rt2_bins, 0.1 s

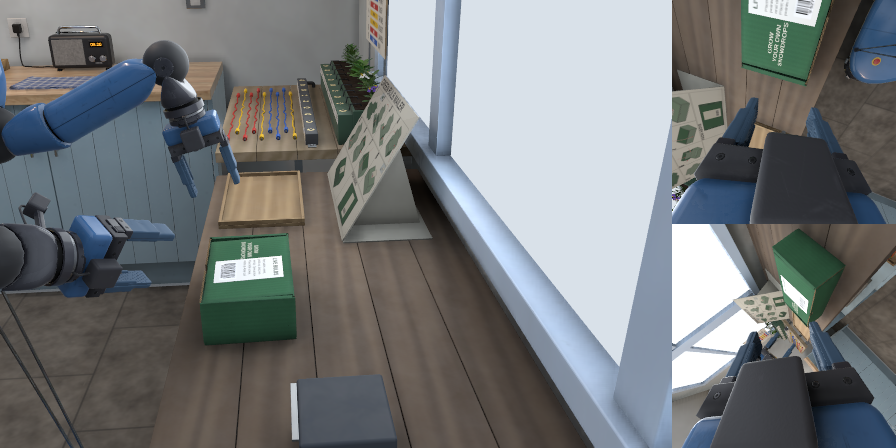R 385 -85 1047, 65 67 -37, -50 0 -87, 70. L 455 215 1040, 27 0 -96, -96 0 -27, 71. Base. Camera 547 -899 1447, 11 91 -41, 99 -12 -1

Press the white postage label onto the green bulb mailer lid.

1 128 128 128 128 128 128 66 128 128 128 128 128 128 64 128 128 128
